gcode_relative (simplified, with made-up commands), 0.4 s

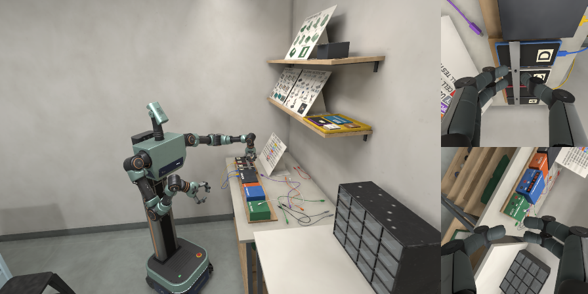R 482 -70 1062, 33 71 -62, 0 66 75, 23, tips 0 -21 129, 12 20 131, -12 20 131. L 388 654 973, -19 27 -94, -85 -52 2, 18, tips 0 18 145, 12 -17 146, -12 -17 147. Base. Camera 1251 -959 1800, -55 76 -35, 82 56 -8

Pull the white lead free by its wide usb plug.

T1 G91 G1 X0.2 Y0.6 Z0.0 A0.0 B0.0 C0.0 S23.6
T2 G91 G1 X0.2 Y0.4 Z-0.3 A0.0 B0.0 C0.0 S18.3
M100 (base) 34.7 88.0 -13.3
